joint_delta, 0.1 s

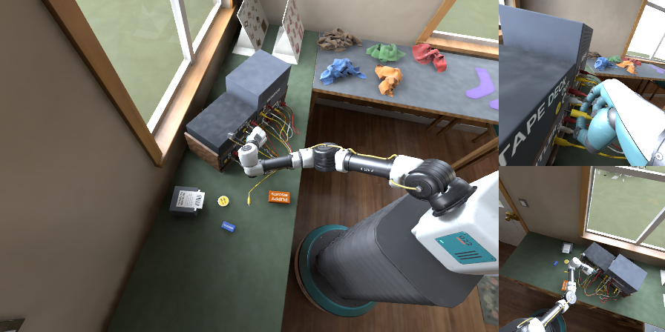R joints 11 54 55 -4 -104 142, 195 -790 144, -18 -55 -82, -92 -21 34, 1, tips 17 35 106, 19 57 108, 7 45 64, -10 43 56, -22 42 51. Torso joints 345. Base. Camera 619 -270 1054, -30 -37 -88, -81 58 3

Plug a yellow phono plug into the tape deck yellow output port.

R545488446462525485499t501505498i501496498m500500499r500500500l500500500 B500500500
